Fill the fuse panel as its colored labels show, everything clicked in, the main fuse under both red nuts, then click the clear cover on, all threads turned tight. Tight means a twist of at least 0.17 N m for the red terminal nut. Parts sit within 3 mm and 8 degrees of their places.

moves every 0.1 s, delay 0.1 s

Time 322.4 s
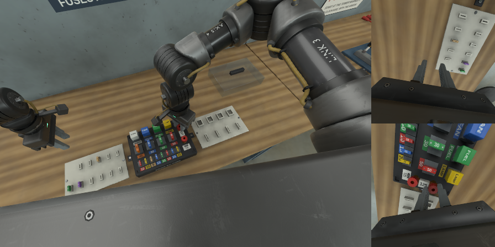C561 R493635319499600500420500560023e543539341 L392625298500600500535500406032e349530265

R501501500500543500500
R501501500500554500500e498500499
R501501500500556500500e496494498
R501501500500557500500
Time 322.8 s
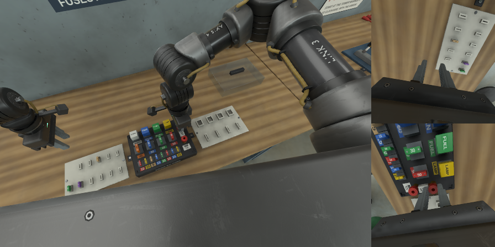C561 R492634319499600500467500594023e543540341 L392625298500600500535500406032e349530265

R501501500500558500500
R501501499500558500500
R501501499500557500500e497496499
R501501499500557499500e496492499
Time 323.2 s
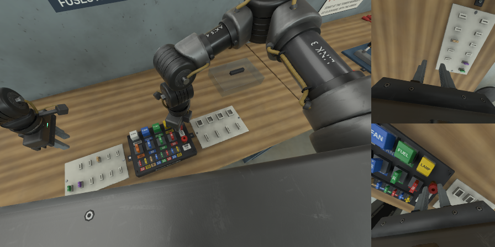C561 R492635319500600500547500588023e543541341 L392625298500600500535500406032e349530265

R501501499500556499500
R501501499500557500500
R501501499500557500500e498499499
R501501498500557500500e496492498
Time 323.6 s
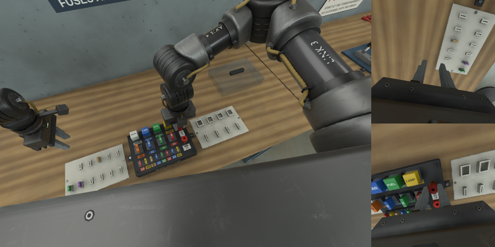C561 R493635319500600500596500528023e543541341 L392626298500600500535500406032e349530265

R501501498500557500500
R500501498499557500500
R500501498499557500500
R500501498499556500500e499500500
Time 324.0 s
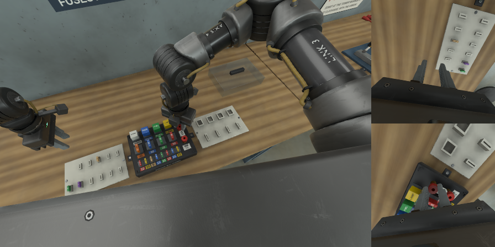C561 R493634319500600501586500450023e542539341 L392625298500600500535500406032e349530265

R500501498499557500500e498493499
R500501499499557500500
R500501499500557500500
R500501499500556500500
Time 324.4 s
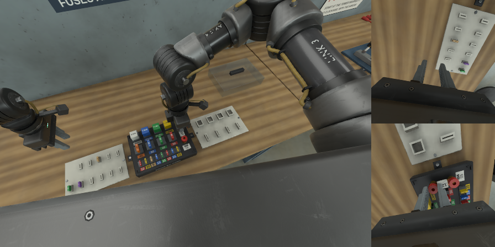C561 R493635319500600500523500403023e542539341 L392626298500600500535500406032e349530265

R499501499500556500500e499499500
R499501499500556501500e497493498
R499501499500553501500
R500501500500534500500
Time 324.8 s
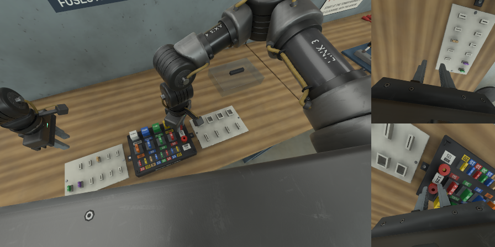C561 R493635319500600500446500416023e542539341 L392625298500600500535500406032e349530265

R500501500500514500500
hold
hold
R500501500500499500510
hold
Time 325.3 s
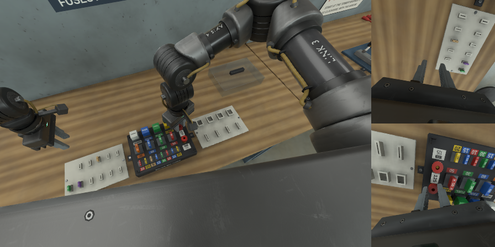C561 R493635319500600500430500429023e543540342 L392625298500600500535500406032e349530265

hold
hold
R500499500500496500500
R500499500500477500500
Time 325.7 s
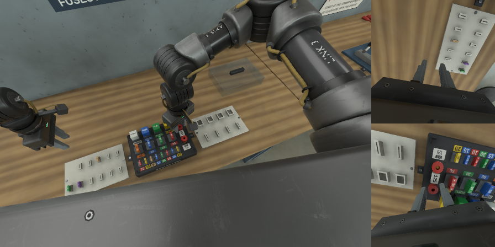C561 R493635319500600500430500428033e543540341 L392625298500600500535500406032e349530265

R500499500500456500500e496492498
R500500500500444500500
R500500500500442500500
R500500500500442500500e496491498
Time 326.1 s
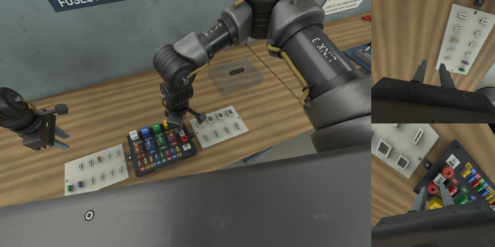C561 R493635319500600500485500401033e542538341 L392625298500600500535500406032e349530265

R501500500500442500500
R501500500500443500500
R500500500500443500500e496492498
R500500500500442500500
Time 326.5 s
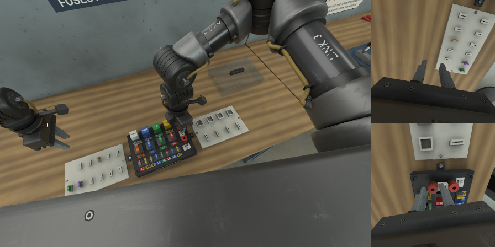C561 R493635319500600500562500422033e541535340 L392625298500600500535500406032e349530265

R500500499500441500500
R500500500500442500500e496490497
R500499500500442500500
R501499500500443500500
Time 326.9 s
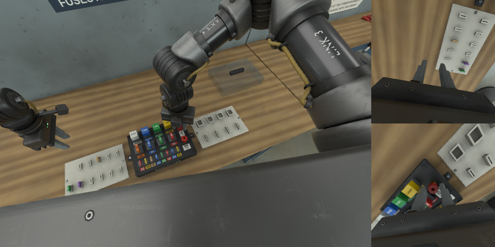C561 R493635319500600500600500493033e539531339 L392625298500600500535500406032e349530265

R500500500500442500500
R500500500500442500500e496491497
R500500500500442500500
R500499500500442500500
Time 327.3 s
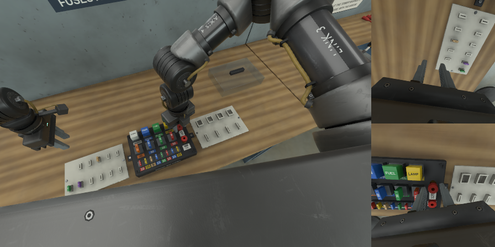C561 R493635319500600501573499569033e537528338 L392625298500600500535500406032e349530265

R500500500500442500500e496491497
R500500500499443500500
R500500500500442500500
R500500500500442500500
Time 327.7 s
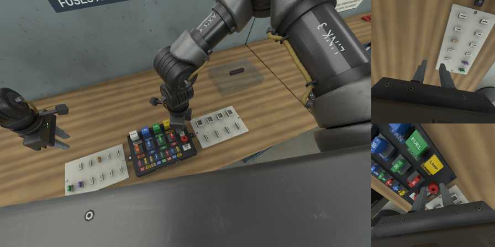C561 R493635319500600500498500600033e535525337 L392625298500600500535500406032e349530265

R501500500500442500500e496490496
R500500500500442500500
R500499500500442500500
R500500499499442500500e499498499
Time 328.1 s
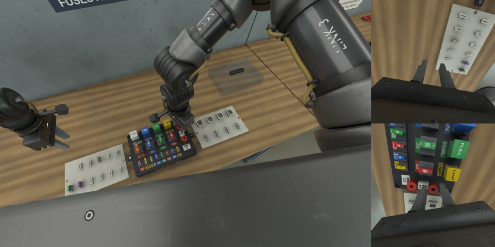C561 R493635319500600501425499566033e533522335 L392625298500600500535500406032e349530265

R500500500499443500500e503503502
R501500500500443500500
R501500500500446500500
R500500500500464500500
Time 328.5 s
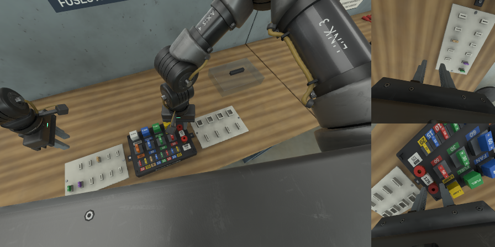C561 R493635319500600500400500490033e533521335 L392625298500600500535500406032e349530265

hold
hold
R500500500500500500467
hold
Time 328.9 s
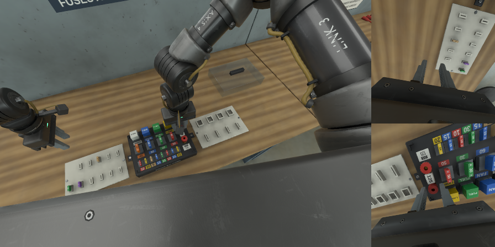C561 R493635319500600500405500469033e533520335 L392625298500600500535500406032e349530265

hold
hold
hold
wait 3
R500500500500523500500
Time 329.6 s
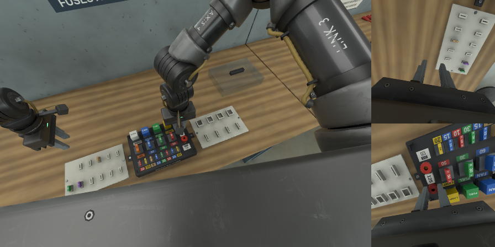C561 R493635319500600500405500469023e532521334 L392625298500600500535500406032e349530265

R500500500500546500500e504504503
R500500500500557500500
R500500500500557500500
R501500500500557500500
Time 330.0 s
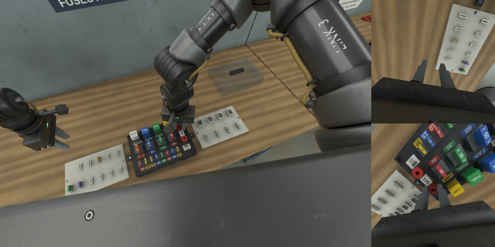C561 R493635319500600500402500520023e534522335 L392625298500600500535500406032e349530265

R501500500500557500500e504506503
R501500500500558500500
R501500500500558500500
R501500500500557500500
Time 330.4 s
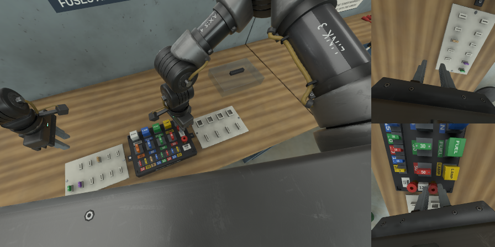C561 R493635319499600500447500585023e536526337 L392626298500600500535500406032e349530265

R501500500500558499500
R501500499500557499500e502506502
R501500499500557500500
R501500499500557500500
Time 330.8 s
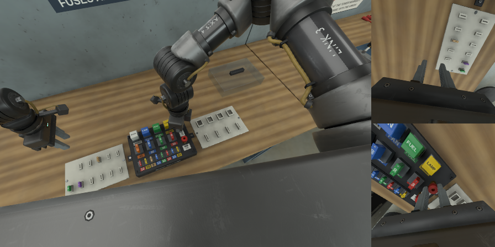C561 R493635319500600500526500596023e538529338 L392626298500600500535500406032e349530265

R501500499500558500500
R501500499500558500500e503505502
R501500499500557500500
R501500499500557500500
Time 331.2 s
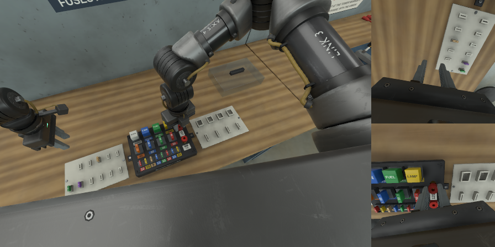C561 R493635319500600500589500546023e539532339 L392625298500600500535500406032e349530265

R501500499500557500500
R500500499500557500500
R500500499500557500500e501506501
R500500499500557500500
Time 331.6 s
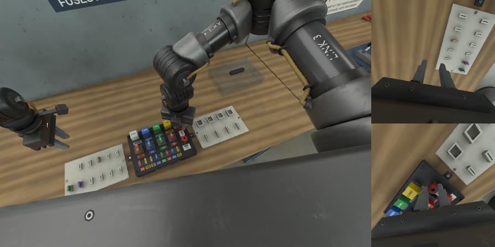C561 R493635319500600500594500467023e541536340 L392625298500600500535500406032e349530265

R500500499500557500500
R500500499500557500500
R500500499500558500500e503507502
R500500499500558501500
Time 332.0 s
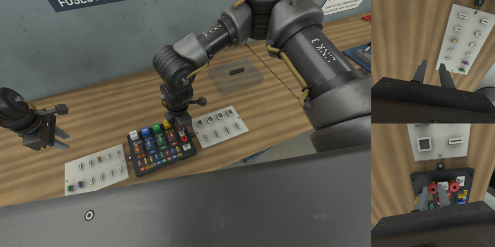C561 R493635319501600500541500409023e542539341 L392625298500600500535500406032e349530265

R500500499500557500500
R500500499500557500500e504507502
R500500499500553500500
R500500499500535500500
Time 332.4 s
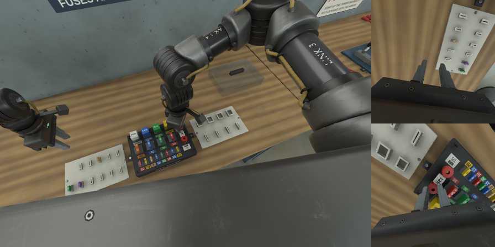C561 R493636319500600500461500408023e543542342 L392626298500600500535500406032e349530265

hold
hold
R500500500500500500500
R500500500500500500510
R500500500500500500509
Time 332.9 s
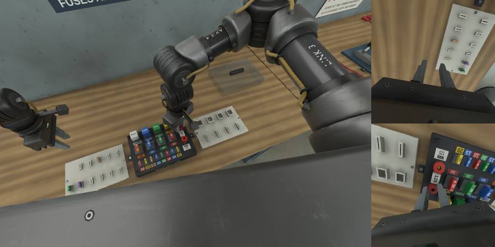C561 R493636319500600500435500424023e543544342 L392626298500600500535500406032e349530265

hold
hold
R500500500500496500500
R500500500500478500500
